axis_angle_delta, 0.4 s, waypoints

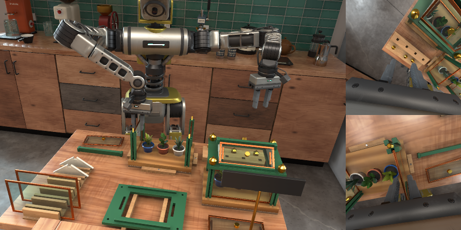R 335 -82 139, 0 0 -100, -24 -97 0, 21. L 419 391 281, 0 0 -100, 20 -98 0, 36. Base. Camera 1379 -76 735, -88 12 -46, 11 99 5

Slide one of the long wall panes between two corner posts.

right position: 0.0 0.0 0.7; gripper: 3.0
left position: 0.0 0.0 0.0
base: 0.0 0.0 0.0
